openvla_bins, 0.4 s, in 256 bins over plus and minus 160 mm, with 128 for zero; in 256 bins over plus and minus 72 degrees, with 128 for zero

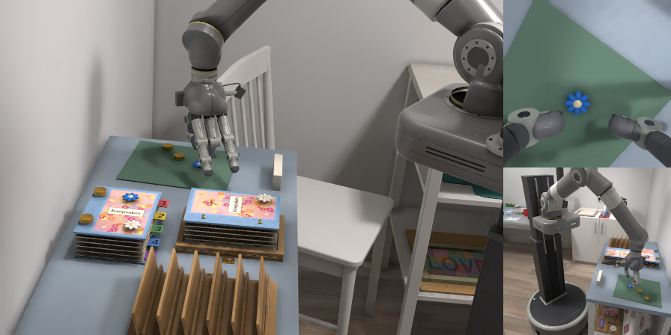R -115 -36 1876, -5 91 41, 40 40 -83, 42, tips 0 -34 158, 30 125 157, 0 32 160, -30 122 159. Base. Camera 866, 7 -89 -45

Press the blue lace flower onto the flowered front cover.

125 127 133 128 129 128 72 128 128 128 128 128 128 128 128 128 128 128 128 128 128 128
